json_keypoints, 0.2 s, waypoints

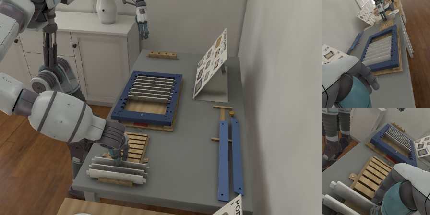R 456 -529 855, 0 -7 -100, 1 100 -7, 0, tips 21 47 153, 28 68 154, 5 68 155. L 342 432 992, 1 0 -100, -46 89 0, 50, tips 22 -23 153, 29 -93 155, 6 -93 154. Base. Camera 757 -1329 1736, -13 80 -59, 99 16 0
{"right": {"points": [455.8, -521.1, 974.6, 456.3, -539.0, 855.6, 456.5, -519.0, 854.3], "thumb": [20.8, 47.4, 152.9], "index": [28.4, 67.6, 154.3], "middle": [5.0, 68.2, 154.6]}, "left": {"points": [341.6, 431.7, 1112.3, 326.2, 462.6, 992.2, 358.3, 400.9, 992.4], "thumb": [21.5, -23.0, 152.7], "index": [29.3, -92.7, 154.7], "middle": [5.5, -93.3, 154.1]}, "base": [0.0, 0.0, 0.000]}

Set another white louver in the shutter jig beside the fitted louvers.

{"right": {"points": [457.0, -512.8, 1005.6, 457.4, -530.2, 886.4, 457.6, -510.2, 885.2], "thumb": [24.5, 74.8, 141.7], "index": [29.3, 48.7, 146.5], "middle": [6.3, 57.3, 149.4]}, "left": {"points": [341.5, 431.7, 1112.4, 326.0, 462.8, 992.3, 358.3, 400.7, 992.5], "thumb": [21.6, -23.1, 152.8]}}
